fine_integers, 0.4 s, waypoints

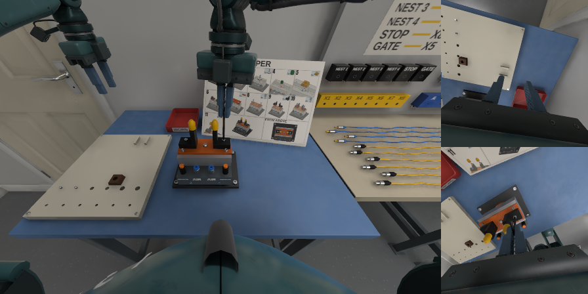R 430 -10 1065, -6 3 -100, -27 -96 -1, 4. L 581 359 1069, 0 0 -100, 100 1 0, 43. Base. Head 0 43. Camera 112 0 1245, 73 0 -68, 0 -100 0
43037,-972,106535,-30906,4237,1018,420,58121,35913,106862,-22146,-22265,-91,4337,0,0,0,11,7506

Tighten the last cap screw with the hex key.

42677,-1312,106537,-25644,17288,750,0,58141,35969,106824,-22167,-22269,-95,4337,-11,6,0,17,7501
